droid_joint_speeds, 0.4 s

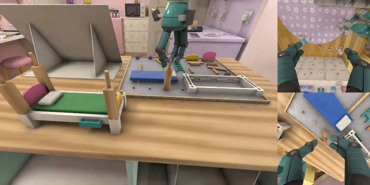R joints 80 97 -87 119 -86 69 -48, 359 -395 921, 1 -1 -100, -7 -100 1, 32, tips 0 -25 146, 12 24 147, -12 24 147. L joints 64 112 -39 124 -64 93 -104, 300 389 1097, 0 0 -100, -76 -65 0, 112, tips 0 66 145, 12 -64 147, -12 -64 147. Torso joints 484. Base. Head -46 35. Camera 170 -63 1057, 57 -59 -57, -72 -70 0

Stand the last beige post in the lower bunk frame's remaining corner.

[-0.20, -0.15, -0.08, -0.08, -0.20, -0.22, 0.07, 0.75, 0.000, 0.000, 0.000, 0.000, 0.000, 0.000, 0.000, 0.000, 0.000, 0.00, 0.00, 0.00, 0.00, 0.00, 0.00, 0.00, 0.11, 0.000, 0.000, 0.000, 0.000, 0.000, 0.000, 0.000, 0.000, 0.000, 0.000, 0.000, 0.000, 0.000, 0.00, 0.00]
